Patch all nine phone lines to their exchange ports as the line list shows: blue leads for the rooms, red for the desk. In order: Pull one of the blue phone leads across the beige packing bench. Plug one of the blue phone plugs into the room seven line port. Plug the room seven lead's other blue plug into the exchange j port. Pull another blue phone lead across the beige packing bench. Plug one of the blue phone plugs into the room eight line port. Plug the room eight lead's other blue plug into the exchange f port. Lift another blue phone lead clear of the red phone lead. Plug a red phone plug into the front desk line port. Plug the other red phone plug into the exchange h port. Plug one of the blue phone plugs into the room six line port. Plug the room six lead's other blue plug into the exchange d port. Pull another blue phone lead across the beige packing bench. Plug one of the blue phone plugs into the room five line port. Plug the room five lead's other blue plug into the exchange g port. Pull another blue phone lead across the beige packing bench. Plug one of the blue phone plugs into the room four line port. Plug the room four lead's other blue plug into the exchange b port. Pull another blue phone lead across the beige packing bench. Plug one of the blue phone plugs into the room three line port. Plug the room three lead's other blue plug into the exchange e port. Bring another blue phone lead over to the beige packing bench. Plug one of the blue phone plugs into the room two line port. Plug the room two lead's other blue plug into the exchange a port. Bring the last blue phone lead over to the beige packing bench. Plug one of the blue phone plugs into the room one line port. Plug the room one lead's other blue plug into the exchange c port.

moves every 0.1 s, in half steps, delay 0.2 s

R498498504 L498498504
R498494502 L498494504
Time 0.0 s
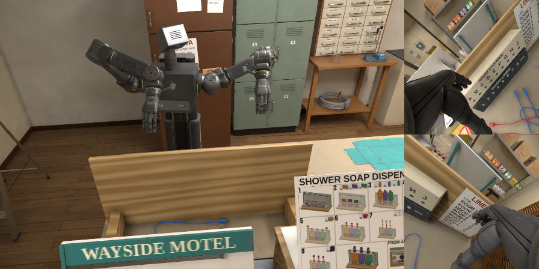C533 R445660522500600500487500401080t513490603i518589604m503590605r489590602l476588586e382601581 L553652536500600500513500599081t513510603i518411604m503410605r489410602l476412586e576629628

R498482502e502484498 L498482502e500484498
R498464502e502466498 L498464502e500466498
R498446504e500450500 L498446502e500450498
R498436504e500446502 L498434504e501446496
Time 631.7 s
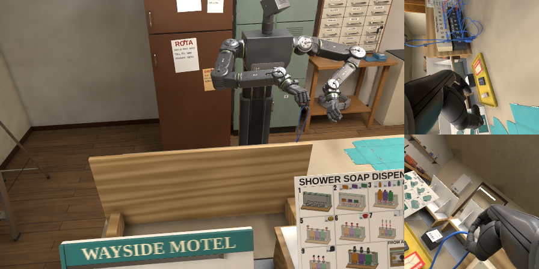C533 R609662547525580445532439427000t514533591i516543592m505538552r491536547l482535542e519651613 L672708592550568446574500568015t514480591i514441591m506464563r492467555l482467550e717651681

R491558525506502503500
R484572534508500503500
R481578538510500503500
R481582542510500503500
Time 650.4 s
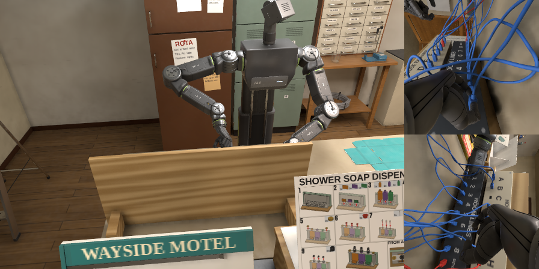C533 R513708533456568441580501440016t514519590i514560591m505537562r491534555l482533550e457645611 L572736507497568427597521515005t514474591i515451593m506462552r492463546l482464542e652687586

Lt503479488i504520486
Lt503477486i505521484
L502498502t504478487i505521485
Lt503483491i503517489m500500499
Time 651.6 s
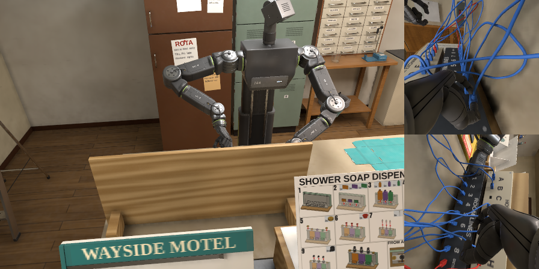C533 R513708533456568441580501440016t514519590i514560591m505537562r491534555l482533550e457645611 L573736506498571430599512508004t513473591i518451593m506462552r492463546l482464542e653679579

L503498492t503486493i500514492m500500501
L503498490t503484491i500516490
L503498488t503482490i501518488
L502500500500500500500t503479488i504519486
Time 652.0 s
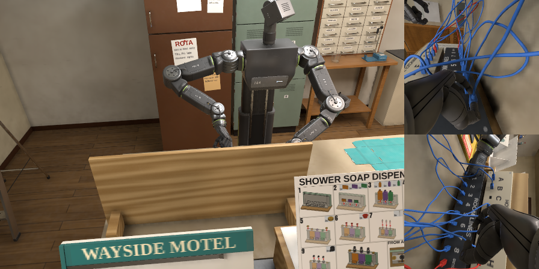C533 R513708534456568441580500440016t514519590i514560591m505537562r491534555l482533550e457645611 L572736506497571430599512508005t514474591i516451593m506462553r492463546l482464542e652678578

L504500502t502477487i504521484
hold
hold
hold
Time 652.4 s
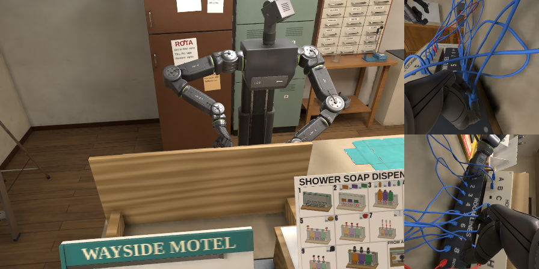C533 R513708533456568441580501440016t514519590i514560591m505537562r491534555l482533550e457645611 L572736506497571430599512508005t515474591i515451593m506462553r492463546l482464542e652678578

hold
Lt503478487
L503500504t502483491i503517488m500500499
L503500508t501487494i502513492
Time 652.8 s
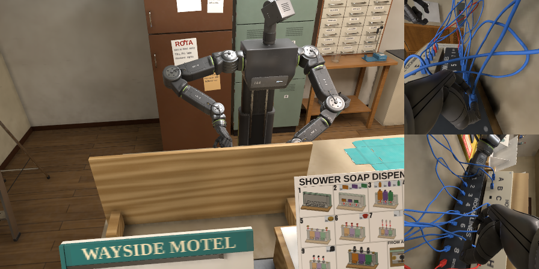C533 R513708533456568441580501440016t514519590i514560591m505537562r491534555l482533550e457645611 L573736506497571430599512508004t514473591i515451594m506462553r492463546l482464542e652678578

L502500512
L500498514
hold
L501498506
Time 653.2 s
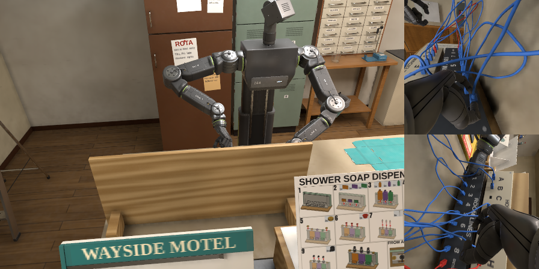C533 R513708533456568441580501440016t514519590i514560591m505537562r491534555l482533550e457645611 L573736507497571430599512508004t514473591i519451594m506462552r492463546l482464542e653679579

hold
hold
hold
hold
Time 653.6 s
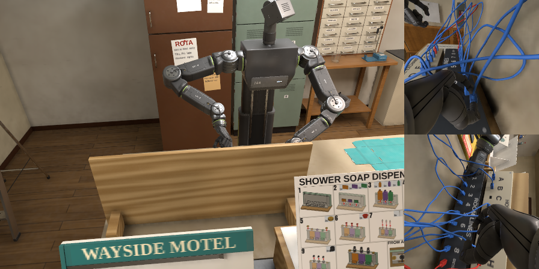C533 R513708533456568441580501440016t514519590i514560591m505537562r491534555l482533550e457645611 L573736507497571430599512508004t513473591i519451594m506462552r492463546l482464542e654679579

hold
hold
hold
hold
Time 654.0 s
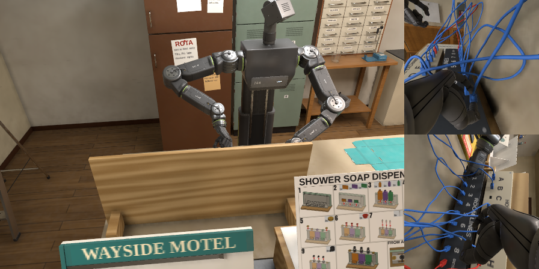C533 R513708533456568441580501440016t514519590i514560591m505537562r491534555l482533550e457645611 L573736507497571430599512508004t513473591i519451593m506462552r492463546l482464542e654679579

hold
hold
L502498502498498500500
L500498502496494503500
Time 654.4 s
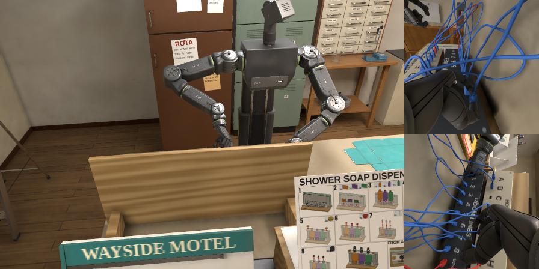C533 R513708533456568441580501440016t514519590i514560591m505537562r491534555l482533550e457645611 L573736507497571430599512508003t513473591i519452593m506462552r492463546l482464542e654679579

L500498500493490509500
L502496500490488513500
L504496499490488513500m500500501
L502496498488488513500t503486493i499514491
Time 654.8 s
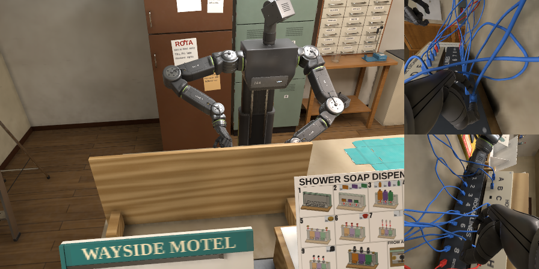C533 R513708533456568441580501440016t514519590i514560591m505537562r491534555l482533550e457645611 L573736507498569427598516512003t513473591i519452593m506462552r492463546l482464542e653684583

L502498498491488511500
L504500497t504484491i500516489
L505500495496494503500t503486493i502514491
L503498494t503488494i502513492
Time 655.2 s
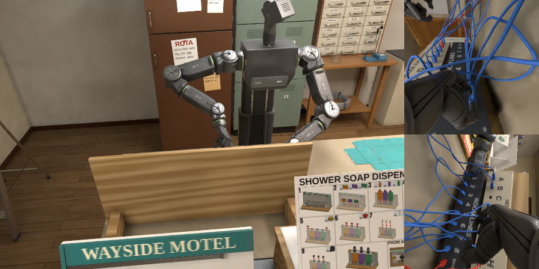C533 R513708533456568441580501440016t514519590i514560591m505537562r491534555l482533550e457645611 L573736506498565424596523517004t513473591i515451593m506462553r492463546l482464542e651691589

L503498494
L503498492
L503498490t502485493i501515490
L503500490t502483491i501517488
